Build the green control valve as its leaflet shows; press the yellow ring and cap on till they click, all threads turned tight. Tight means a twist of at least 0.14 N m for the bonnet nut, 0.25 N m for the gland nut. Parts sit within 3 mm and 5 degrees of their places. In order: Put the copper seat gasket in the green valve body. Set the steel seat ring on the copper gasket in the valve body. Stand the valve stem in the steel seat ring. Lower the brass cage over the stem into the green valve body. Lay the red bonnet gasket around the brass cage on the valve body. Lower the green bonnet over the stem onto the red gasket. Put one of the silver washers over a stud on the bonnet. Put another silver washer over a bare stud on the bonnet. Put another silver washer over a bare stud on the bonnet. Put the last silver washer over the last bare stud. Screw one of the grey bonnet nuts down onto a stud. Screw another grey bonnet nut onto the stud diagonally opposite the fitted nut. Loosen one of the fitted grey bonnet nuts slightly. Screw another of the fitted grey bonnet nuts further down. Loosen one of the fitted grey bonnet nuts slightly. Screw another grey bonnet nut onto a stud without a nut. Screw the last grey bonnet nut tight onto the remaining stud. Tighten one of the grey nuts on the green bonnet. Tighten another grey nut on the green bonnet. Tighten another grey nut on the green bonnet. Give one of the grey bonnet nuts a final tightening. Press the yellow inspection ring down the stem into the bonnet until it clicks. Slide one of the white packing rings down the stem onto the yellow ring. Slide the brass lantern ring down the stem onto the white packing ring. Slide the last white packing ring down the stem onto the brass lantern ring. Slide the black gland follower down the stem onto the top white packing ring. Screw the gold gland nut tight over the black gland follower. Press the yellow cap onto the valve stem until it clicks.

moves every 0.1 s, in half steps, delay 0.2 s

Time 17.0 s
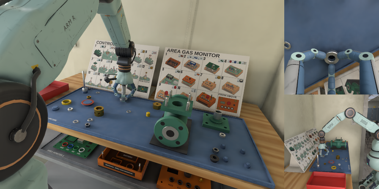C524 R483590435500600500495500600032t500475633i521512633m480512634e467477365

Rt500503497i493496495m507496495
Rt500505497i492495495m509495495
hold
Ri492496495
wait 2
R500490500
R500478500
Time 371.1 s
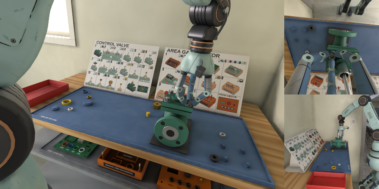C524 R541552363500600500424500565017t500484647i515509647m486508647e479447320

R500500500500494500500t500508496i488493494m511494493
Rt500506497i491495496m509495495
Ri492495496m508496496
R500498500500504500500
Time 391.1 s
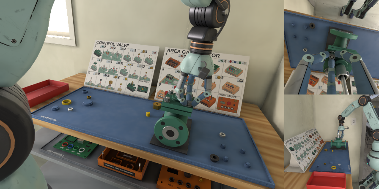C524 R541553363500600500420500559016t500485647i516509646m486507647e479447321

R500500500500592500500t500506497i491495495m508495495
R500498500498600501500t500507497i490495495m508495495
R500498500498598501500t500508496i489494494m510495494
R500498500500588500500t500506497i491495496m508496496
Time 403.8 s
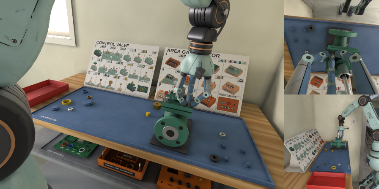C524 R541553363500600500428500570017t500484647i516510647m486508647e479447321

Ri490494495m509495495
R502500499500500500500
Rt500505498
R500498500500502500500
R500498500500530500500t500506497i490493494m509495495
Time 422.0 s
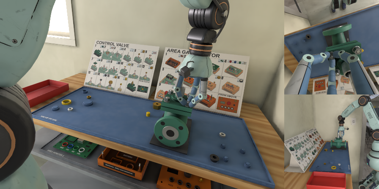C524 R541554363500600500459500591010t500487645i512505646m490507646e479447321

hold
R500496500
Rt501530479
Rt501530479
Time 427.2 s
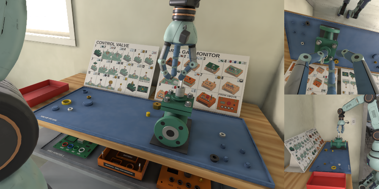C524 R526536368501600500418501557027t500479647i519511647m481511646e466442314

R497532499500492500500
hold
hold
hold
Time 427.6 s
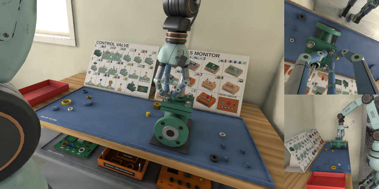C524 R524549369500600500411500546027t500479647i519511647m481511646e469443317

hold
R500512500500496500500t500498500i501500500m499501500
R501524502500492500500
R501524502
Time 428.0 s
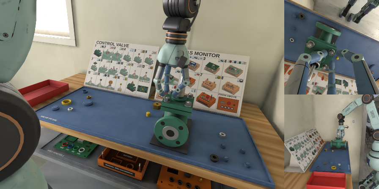C524 R525549369500600500411500545027t500478647i519511647m481511647e469443317

R500520500500494500500t500506500i494497500m505497500
R499510498500470500500t500507500i495497500
R500502500502444499500t500505498i494497498m505497498
R500500500502448499500t500505500i496498500m504498500
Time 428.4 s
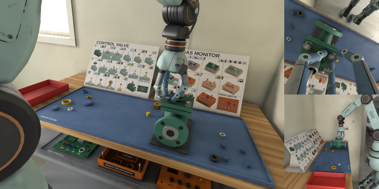C524 R525554369500600500408500538024t500480647i517510647m482510647e471444319

R500500500500466500500t500505500i496498500m503498500
R500500500500484500500t500499501
R500500500t500502498i497498498m502498498
R500500500500500500500t500507496i492495495m507496496
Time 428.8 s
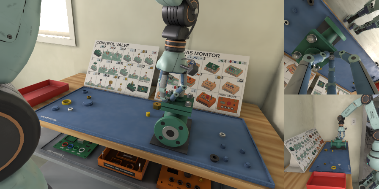C524 R525554369500600500400500506015t500485647i513508647m486508647e471444319

Rt500509496i491495495m509495495
R501500502500506500500
R500498500500540500500t500507497
R500498500500576500500i492495495
R500500500500592500500i491494495
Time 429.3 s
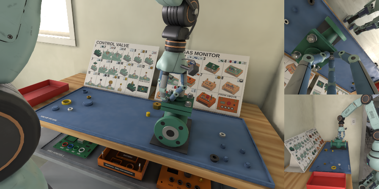C524 R525554369500600500400500507013t500486646i512507646m487508646e471444319

R500500500500596500500t500508496i490494494m510494495
R500498500498596501500t500510495i488493493m511493494
R500498500498588501500t500508497i490495495m509494496
R500500500500558500500t500502499i497498499m503498499
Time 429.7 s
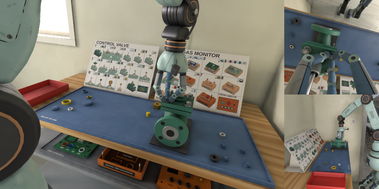C524 R525554369500600501425500566012t500486646i512507646m488508646e471444319

R500498500500520500500t500499500i501501500m499501500
R500500500500486500500t500497500i503502500m497502500
R500500500500454500500t500495500i504502500m496502500
R500500500500424500500t500493500i506503500m493503500
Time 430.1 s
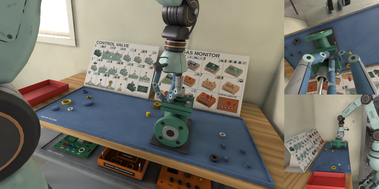C524 R525554369500600500459500591014t500485646i513507646m487508646e471444319

R500500500500404500500t500504500i496498500m503498500
R500500500500398500500t500505500i496498500m503498500
R500500500502400499500
R500500500502428499500t500500499i499500500m504498500
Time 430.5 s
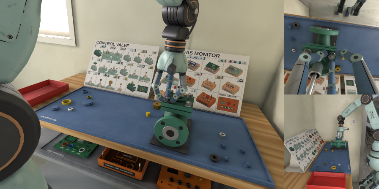C524 R525554369500600500420500559024t500480647i517509647m483510646e471444319

R500500500500464500500t500504498i495497497m504497498
R500500500500518500500t500508496i490494494m509495495
R500500500500566500500t500508497
R500498500500592500500i491495496
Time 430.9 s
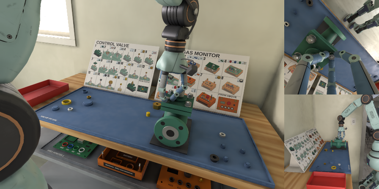C524 R525554369500600500400500510015t500484646i513508646m487508647e471444319

R500498500498602501500t500507497i490495495m508495495
R500498500498600501500t500508496i489494494m510494494
R500500500500590500500t500507497i491495495m508495495
R500500500500558500500t500502499i497498499m503498499
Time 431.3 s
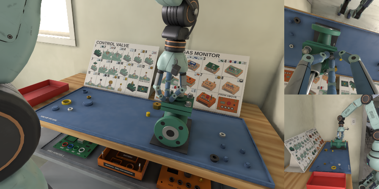C524 R525554369500600500424500565013t500486646i512507646m487508646e471444319

Rt500499500i501501500m499501500
R500498500500484500500t500496500i503502500m497502500
R500500500500454500500t500495500i504502500m496503500
R500500500500426500500t500494500i506503500m494503500
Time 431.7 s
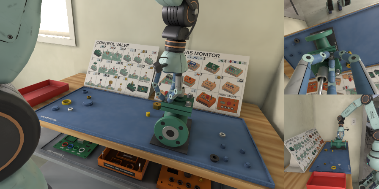C524 R525554369500600500460500592014t500485646i513508646m487508646e471444319

R500500500500404500500t500503501i497498501m502498501
R500500500502394499500t500504501i497498501m502498501
R500500500503400501500i496498500
R500500500500428500500t500505500i495497500m505497500
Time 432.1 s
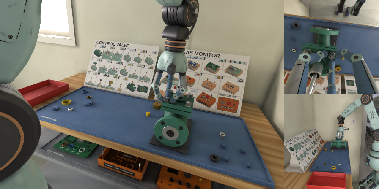C524 R525554369500600500420500559024t500480646i517510647m483510646e471444319

R500500500500464500500t500502499i497499499m502499499
R500500500500520500500t500505497i493496496m506496496
R500500500500566500500t500509495i488493492m511494493
R500500500500592500500t500511495i486492492m513492493
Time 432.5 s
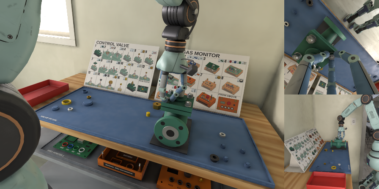C524 R525554369500600500400500510015t500485647i513508648m486508647e471444319

R500498500500600500500m512493493
R500498500498598501500
R500498500498588501500t500507496i490494494m509495495
R500498500500556500500t500502499i497498499m503498499
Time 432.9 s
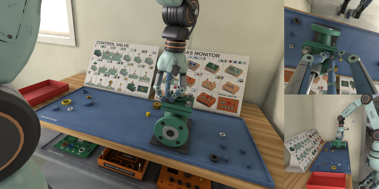C524 R525554369500600501425500566012t500486646i512507646m487507646e471444319

Rt500499500i501501500m499500500
R500500500500486500500t500497500i503502500m497502500
R500500500500456500500t500495500i504502500m496502500
R500500500500424500500t500493500i506504500m494504500
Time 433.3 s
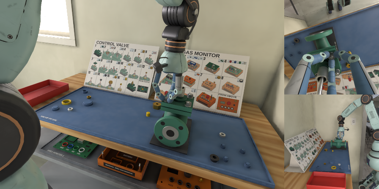C524 R525554369500600500459500591015t500485646i513507647m486508646e471444319

R500500500500404500500t500504500i496498500m503498500
R500500500500396500500t500505500i496498500m503498500
R500500500502402499500
R500500500502428499500t500499500i499499499m501499500
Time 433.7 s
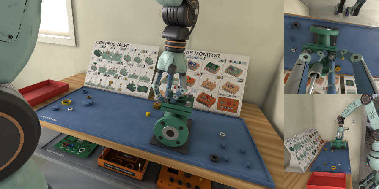C524 R525554369500600500419500559024t500480646i517510647m482510646e471444319

R500500500500464500500t500504498i494496497m505498498
R500500500500518500500t500508496i490494494m509495495
R500500500500566500500t500511495i486492492m513493493
R500498500500590500500
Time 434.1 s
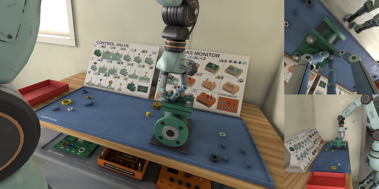C524 R525554369500600500400500510016t500484646i513508646m486508646e471444319

R500498500498600501500m511493494
R500498500498600501500
R500498500500588500500t500507497i491495495m508495496
R500498500500558500500t500502499i497498499m503498499
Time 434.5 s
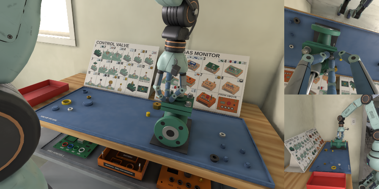C524 R525554369500600500425500566012t500486646i512507646m487507645e471444319

Rt500499500i501500500m499501500
R500500500500484500500t500497500i503501500m497502500
R500500500500454500500t500495500i504502500m496502500
R500500500500426500500t500494500i506504500m495503500
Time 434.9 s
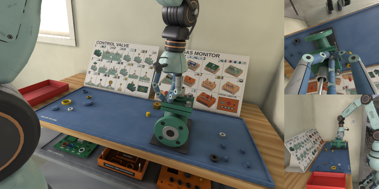C524 R525554369500600500460500592015t500485646i513507646m486508646e471444319

R500500500500412500500
R500500500500440500500
R500500500500480500500t500499501m499501501
hold
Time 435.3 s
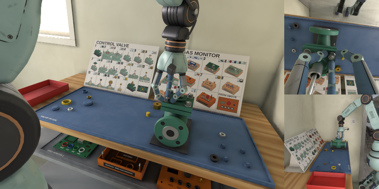C524 R525554369500600500421500561027t500479646i518511646m482511646e471444319

Rt500499500
R500500500500496500500t500501500m501499500
R500500500500478500500t500505498i495497498m505497498
R500500500502460499500t500505500i497498500m504497500
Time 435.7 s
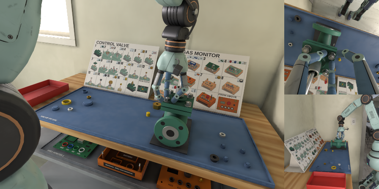C524 R525554369500600500415500553029t500477647i520512646m480512647e471444319

R500500500502450499500t500504500m504498500
R500500500500446500500t500503501i498499501m503498501
R500500500500456500500t500504500i497498500m504498500
R500500500500472500500t500504500i496498500m504497500
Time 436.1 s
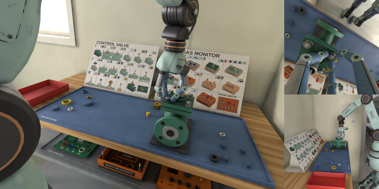C524 R525554369500600500404500530021t500482646i517510646m484509646e471444319

R500500500500486500500t500501500i496498500m502498500
Rt500499500i497498501m500500499
Rt500503499i498498499m505498498
Rt500516492i483490489m520489488
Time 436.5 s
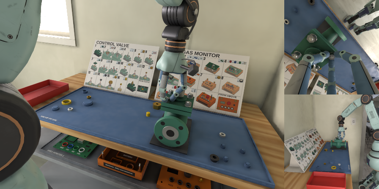C524 R525554369500600500400500506015t500485647i514508646m486508647e471444319

Rt500526485i472484477m531482477
Ri472484478
R500500500500502500500t500523486
R500498500500504500500i473485479m528483478
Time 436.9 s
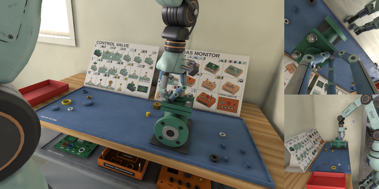C524 R525554369500600500400500506011t500487646i512507646m489507646e471444319

R500498500500506500500
R500498500500506500500
R499498498500506500500
R500498500500508500500
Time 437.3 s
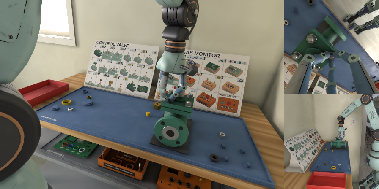C524 R525554369500600500400500508010t500487646i512507646m489507646e471444319

R500498500500510500500
R500498500500512500500
R500498500500514500500
R500498500500514500500
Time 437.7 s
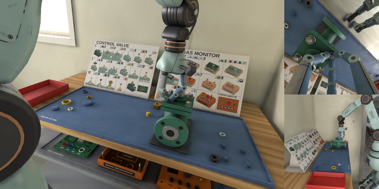C524 R525554369500600500401500515010t500487646i512507646m489507646e471444319

R500498500500514500500
R500498500500516500500
R500498500500516500500
R500498500500514500500
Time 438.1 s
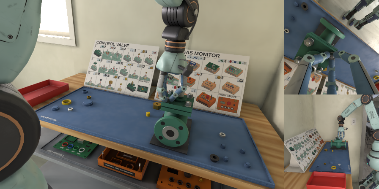C524 R525554369500600500404500526010t500487646i512507646m489507646e471444319

R500498500498508501500
hold
R499498498500502500500t500526483i469484474m530480474
Rt500528481i466482470m533478470
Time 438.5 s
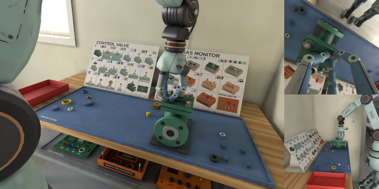C524 R525554369500600500406500534011t500487646i512506646m489507646e471444319

R500498500500504500500t500531478i463481466m536476465
R500498500500522500500
R499498498500540500500i463481465m535476465
R499498498500530500500i462482465
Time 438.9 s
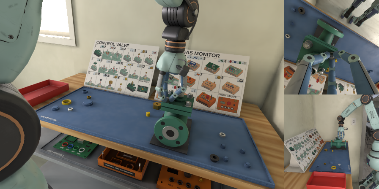C524 R525554369500600500407500536010t500487646i512506646m489507646e471444319

R499498498500512500500
Ri460485465m532473466
hold
hold
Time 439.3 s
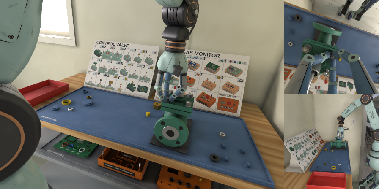C524 R525554369501600500415500553010t500487646i514504646m492509646e471444319

Rm531472466
hold
Rt501531478i459486465m531471466
hold
hold
hold
Rt501531478i459487464m530470466
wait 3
Rt501531478i458488464m530469466
hold
Rt501531478
Rt501531478i458488464
Rt501531478
Rt502531478i458489464m529468466
Rt502531478m529468465
Rt502531478
Rt502531478m529468465
Rt502531478i457489464
Rt502531478m529467465
Rt502531478i457490464
Rt502531478
Rt502531478
Rt502531478
Rt502531478m529466465
Rt502531478
Rt502531478i457491464
Rt502531477i457491463
Rt502531477m529466464
Rt501519490i471490481m522479481
Rt500502499i497499499m502497499
Rt500498500i501501500m498501500
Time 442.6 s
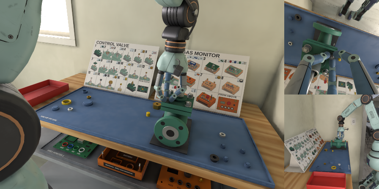C524 R525554369500600500415500552010t500487646i513505646m490508646e471444319

Rt500496500i502503500m496501500
Rt500494500i504504500m493502500
Rt500494500i505505500m493501500
Rt500497500i503503500
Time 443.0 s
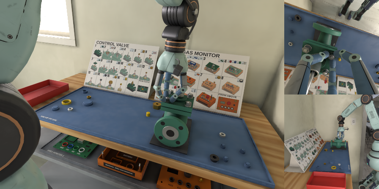C524 R525554369500600500415500553018t500483646i516507646m487510647e471444319

Rt500499500i501502500
hold
hold
R500494500500506500500m500499500
R500488500500510500500
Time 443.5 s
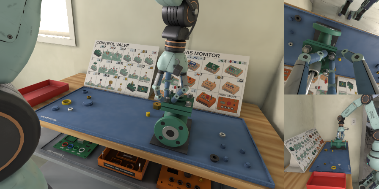C524 R525554369500600500415500553027t500479646i519511646m481511647e471444319

R500478500500508500500
R500472500500506500500t500499500
R501466508500518500500
R505462515498536501500m500501500
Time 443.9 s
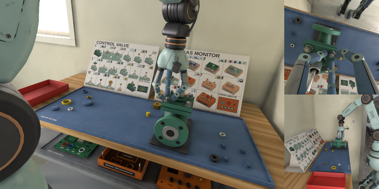C524 R525551369500600500418500557027t500479646i519511646m481511647e470444318

R507468521498550501500
R509482525500556500500
R511490524500560500500
R511494524500562500500
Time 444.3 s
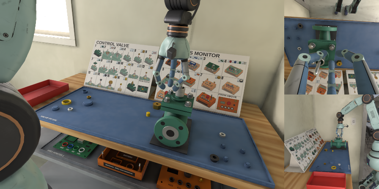C524 R526544372500600500435500576028t500478647i519511646m481511647e469443318

R509496525500560500500
R509498525500560500500
R509500525500560500500
R508504523500560500500
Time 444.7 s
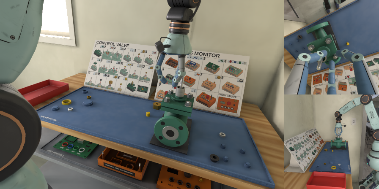C524 R528542377500600500475500597028t500478647i519511646m481511647e471445321

R509510525500560500500
R508516523502558499500
R508526518502546499500
R505534511500532500500
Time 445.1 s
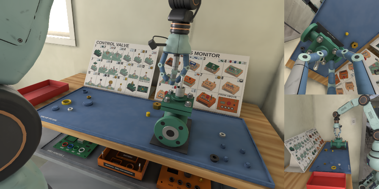C524 R529543382500600499521501598028t500478647i519511646m481511647e474447325

R502522505500516500500
R501508502
hold
hold
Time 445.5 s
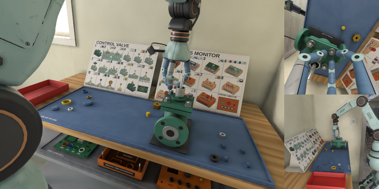C524 R531548385500600500545500589028t500478647i519511646m481511647e477449328

R500510500500488500500
R500522500500480500500
R500526500500486500500
R500522500500490500500t500505500i496498500m504497500
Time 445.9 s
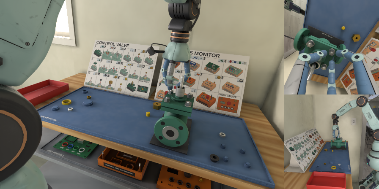C524 R531549385500600500543500590028t500478647i519511646m481511647e477450328

R500512500500474500500
R500504500502456499500t500505500m505497500
R500500500502458499500t500505500i496498500m505497500
R500500500500470500500t500505500i496498500m505497500
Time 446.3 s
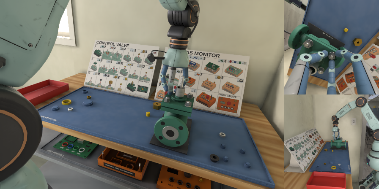C524 R531554385500600500529500596022t500481647i517509646m483510647e478451329

Rt500500499m501499500
R498500501500496500500t500507496i492495495m510495494
Rt500520489i477486484m525486482
Rt500525485i472484478m530483476
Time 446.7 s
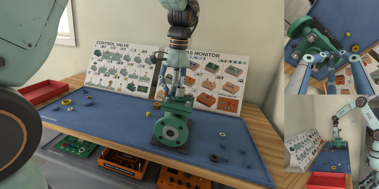C524 R531554385500600500506500600016t500484647i514508647m486508648e478451329

Rt500525485i471484478m530482476
Rt500527483i468483474m532480472
Rt500529480i465482469m534478467
Rt500530478i464481467m535477465
hold
Rt500530479
